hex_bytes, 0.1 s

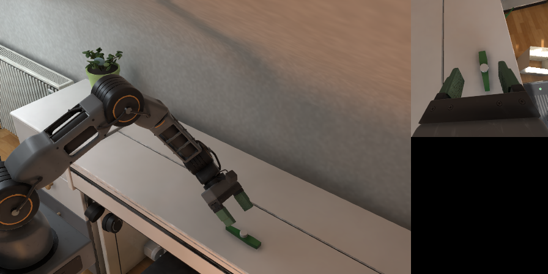R 89 906 935, 60 61 -51, -65 0 -76, 70. Camera 1761, 0 57 82, 100 0 0

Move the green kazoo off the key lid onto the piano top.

80981888080C8027F759E
